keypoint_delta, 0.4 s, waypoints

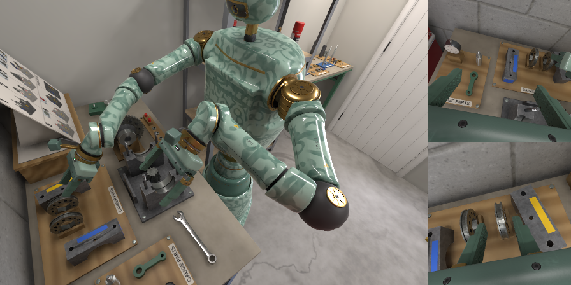R -396 572 359, -55 74 -39, -58 0 82, 40. L -99 421 291, -60 67 -43, -59 -1 81, 110. Base. Camera 1501, 8 68 73, 99 -11 0

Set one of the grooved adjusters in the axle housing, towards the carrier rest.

R472547481501501500501502500 L500500500 B500500500
